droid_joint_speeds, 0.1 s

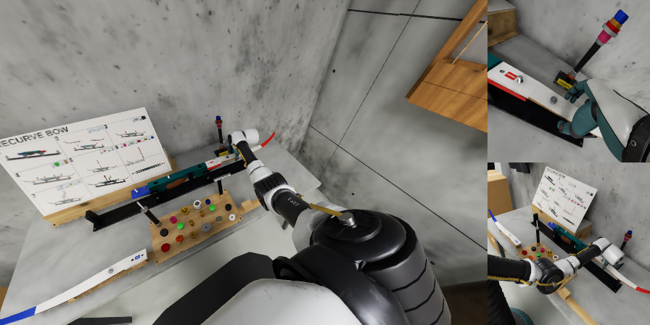R joints 40 17 51 23 -56 -4, 634 -373 103, 1 13 -99, 99 -11 -1, 48, tips 15 16 124, 24 78 125, 6 78 125, -10 42 64, -21 40 58. Torso joints 442. Base. Head -34 47. Camera 59 -50 756, 56 -38 -73, -57 -82 0

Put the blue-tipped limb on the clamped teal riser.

[-0.04, 0.02, 0.20, -0.02, -0.15, 0.07, 0.46, -0.001, -0.015, 0.000, 0.000, 0.009, 0.000, 0.000, 0.009, 0.000, 0.000, 0.000, 0.000, 0.000, 0.000, 0.000, 0.000, 0.000, 0.000, 0.00, 0.00, 0.00]
